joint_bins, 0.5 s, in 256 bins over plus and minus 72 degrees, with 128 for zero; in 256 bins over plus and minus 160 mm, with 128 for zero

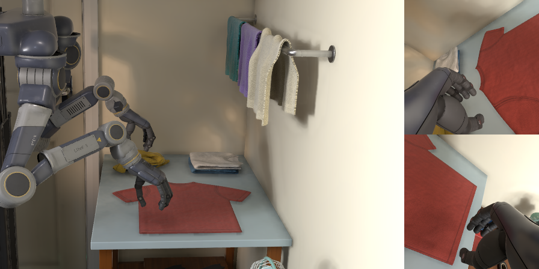R joints -80 -36 57 126 6 -74 42, 375 -206 90, 0 0 -100, 100 -9 0, 35, tips 16 23 124, 21 72 125, 4 75 125, -12 75 122, -27 77 109. L joints 45 -21 -69 134 -36 -89 17, 340 122 148, 0 0 -100, -98 -21 0, 36, tips 16 -22 124, 21 -72 125, 4 -75 125, -12 -75 122, -28 -77 109. Torso joints 590. Base. Camera 312 -1672 740, 13 95 -29, 99 -12 5

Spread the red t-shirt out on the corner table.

131 127 121 122 124 136 131 106 127 124 129 128 130 129 128 128 129 128 128 128 128 128 128 100 114 137 106 102 147 170 107 127 130 128 128 126 128 128 129 128 128 128 128 128 128 128 128 128 128 128
